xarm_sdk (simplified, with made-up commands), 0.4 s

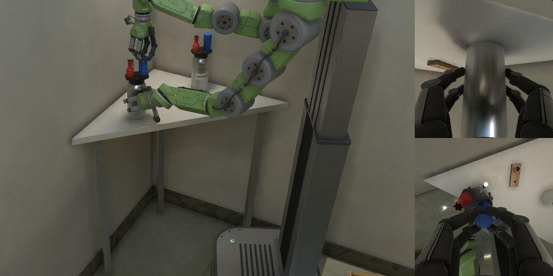R 551 -259 1080, 0 1 -100, -62 -79 -1, 4, tips 19 -10 145, 18 10 145, -18 12 145, -18 -13 146. L 573 -249 884, 48 -69 -54, 82 58 0, 67, tips 18 43 146, 18 -40 147, -18 -39 147, -18 43 147. Base. Camera 359 1517 1942, -3 -82 -57, -100 0 6
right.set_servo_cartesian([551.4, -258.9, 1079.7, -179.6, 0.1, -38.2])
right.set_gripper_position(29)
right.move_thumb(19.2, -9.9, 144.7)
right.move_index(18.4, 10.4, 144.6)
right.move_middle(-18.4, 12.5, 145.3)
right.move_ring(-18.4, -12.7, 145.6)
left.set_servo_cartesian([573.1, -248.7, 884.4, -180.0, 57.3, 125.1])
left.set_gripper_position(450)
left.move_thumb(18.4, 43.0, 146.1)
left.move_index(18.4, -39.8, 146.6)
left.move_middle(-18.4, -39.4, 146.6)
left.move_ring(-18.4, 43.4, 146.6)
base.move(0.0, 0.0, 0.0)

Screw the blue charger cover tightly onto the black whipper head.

right.set_servo_cartesian([551.3, -258.3, 1080.7, -179.3, 0.6, -94.1])
right.set_gripper_position(0)
right.move_thumb(18.2, 0.1, 140.7)
right.move_index(18.4, -4.6, 137.6)
right.move_middle(-18.4, -4.5, 137.3)
right.move_ring(-18.4, 5.3, 137.6)
left.set_servo_cartesian([572.4, -248.3, 884.7, -180.4, 57.6, 124.8])
left.set_gripper_position(350)
left.move_thumb(18.5, 25.0, 143.5)
left.move_index(17.4, -9.8, 139.6)
left.move_middle(-19.4, -9.5, 139.6)
left.move_ring(-18.4, 10.3, 139.6)
base.move(0.0, 0.1, 0.0)
